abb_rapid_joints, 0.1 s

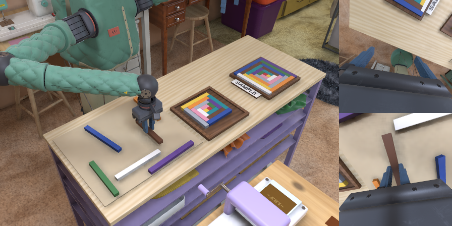R joints 122 62 -122 108 102 -82 53, 727 -403 58, 0 0 -100, -19 -98 0, 19. L joints 116 59 -86 114 113 -108 59, 629 302 291, 0 0 -100, 0 -100 0, 110. Torso joints 467. Camera 1384 -1063 983, -47 57 -67, 77 64 0
T_ROB_R: MoveAbsJ [121.6,61.7,-121.7,108.0,102.4,-82.1,52.6], vmax, fine, tool0;
T_ROB_R: g_MoveTo 19.3;
T_ROB_L: MoveAbsJ [115.7,59.1,-85.6,113.8,113.2,-107.9,59.0], vmax, fine, tool0;
T_ROB_L: g_MoveTo 110.0;
Set_torso [467.1];

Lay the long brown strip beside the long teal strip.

T_ROB_R: MoveAbsJ [123.1,61.3,-122.8,107.8,103.4,-82.2,52.4], vmax, fine, tool0;
T_ROB_R: g_MoveTo 17.2;
T_ROB_L: MoveAbsJ [115.7,59.0,-85.6,113.7,113.3,-108.0,58.9], vmax, fine, tool0;
Set_torso [466.1];
